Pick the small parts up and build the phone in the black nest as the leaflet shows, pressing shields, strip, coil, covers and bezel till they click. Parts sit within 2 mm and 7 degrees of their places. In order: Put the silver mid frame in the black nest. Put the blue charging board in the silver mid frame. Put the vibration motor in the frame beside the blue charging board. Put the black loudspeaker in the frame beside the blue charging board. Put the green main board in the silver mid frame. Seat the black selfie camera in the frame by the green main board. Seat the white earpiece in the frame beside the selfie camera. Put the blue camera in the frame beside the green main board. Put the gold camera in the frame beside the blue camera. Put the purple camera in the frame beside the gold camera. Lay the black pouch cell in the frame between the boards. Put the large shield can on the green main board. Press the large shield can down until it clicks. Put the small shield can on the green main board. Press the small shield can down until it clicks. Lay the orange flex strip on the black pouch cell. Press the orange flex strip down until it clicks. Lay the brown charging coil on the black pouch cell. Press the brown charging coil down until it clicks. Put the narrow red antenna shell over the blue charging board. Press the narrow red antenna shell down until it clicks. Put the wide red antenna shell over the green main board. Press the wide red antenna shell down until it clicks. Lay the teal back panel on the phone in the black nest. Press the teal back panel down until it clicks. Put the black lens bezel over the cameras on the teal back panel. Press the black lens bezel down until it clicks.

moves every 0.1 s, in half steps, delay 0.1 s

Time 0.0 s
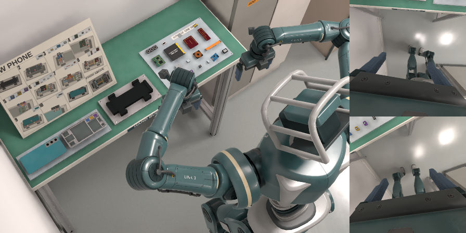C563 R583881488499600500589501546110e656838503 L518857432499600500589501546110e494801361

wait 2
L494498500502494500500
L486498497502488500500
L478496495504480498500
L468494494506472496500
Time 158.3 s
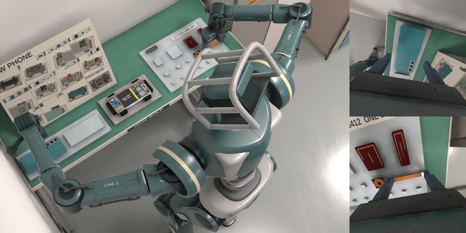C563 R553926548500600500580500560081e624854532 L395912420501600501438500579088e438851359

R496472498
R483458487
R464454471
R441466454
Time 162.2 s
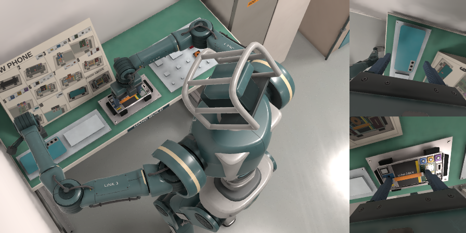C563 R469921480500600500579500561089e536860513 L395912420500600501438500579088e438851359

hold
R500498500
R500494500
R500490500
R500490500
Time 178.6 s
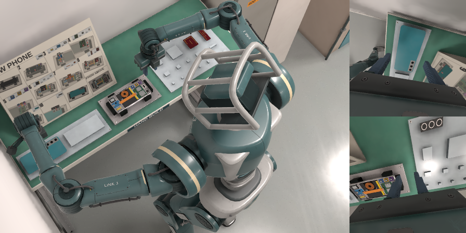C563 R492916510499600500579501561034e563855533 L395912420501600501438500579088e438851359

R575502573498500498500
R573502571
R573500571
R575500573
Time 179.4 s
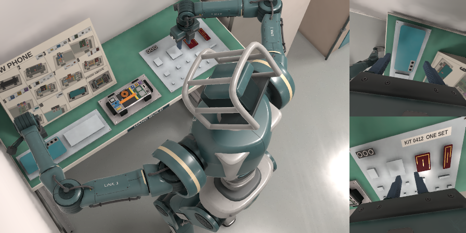C563 R524916542499600500579501561034e599854538 L395912420501600501438500579088e438851359

R573506571e551492491
R564514562e543498491
R549522547
R530528528
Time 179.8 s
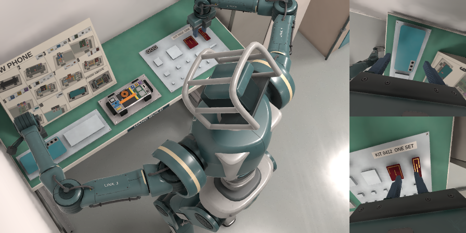C563 R540917558499600500579501561034e611853536 L395912420501600501438500579088e438851359

R513532513
R504522504
R500510500
hold
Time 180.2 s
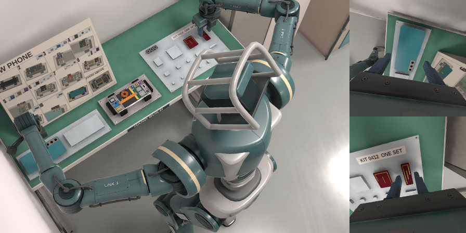C563 R544923562499600500579501561034e613854536 L395912420501600501438500579088e438851359

hold
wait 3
R500504500500500498496
R500508500
R500512500
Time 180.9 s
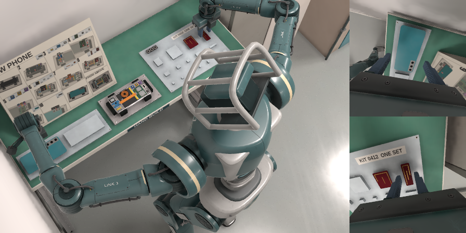C563 R544924562500600500579500561032e612854536 L395912420500600501438500579088e438851359

R500510500
R498506500
R498504500
hold
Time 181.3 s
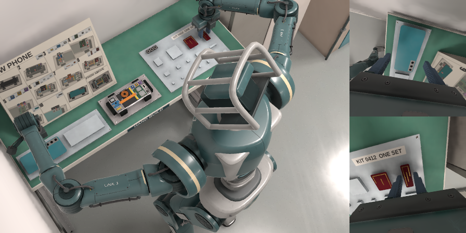C563 R544926562500600500579500561030e612855536 L395912420500600501438500579088e438851359

hold
R500500500500502500488
hold
hold
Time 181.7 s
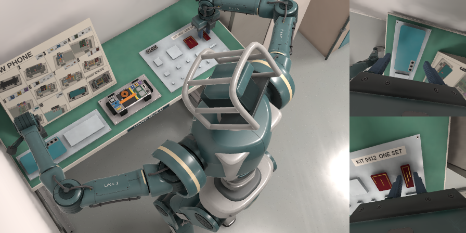C563 R543926562500600500580500561027e612855536 L395912420500600501438500579088e438851359

hold
hold
R500500500500498500496
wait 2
R500486500
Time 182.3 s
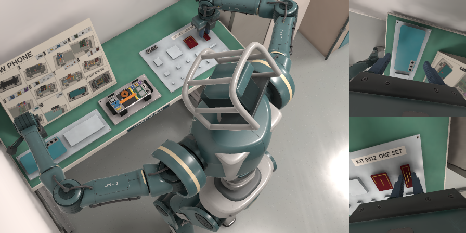C563 R543926562501600500579500561021e611855536 L395912420500600501438500579088e438851359

R496470498
R481458483
R464454464
R444468444
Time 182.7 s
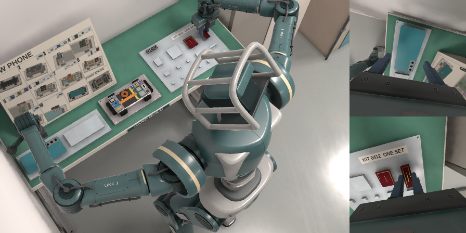C563 R542920560500600500579500561021e611854536 L395912420500600501438500579088e438851359

R431484429
R425496425e441496510
R425498425
R425500423500500502500
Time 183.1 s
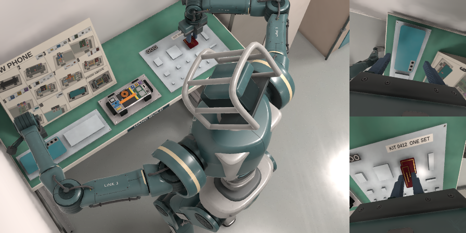C563 R528916546501600500579499561021e602853538 L395912420500600500438500579088e438851359

R427502423
R425500423
R425500425
R423500423
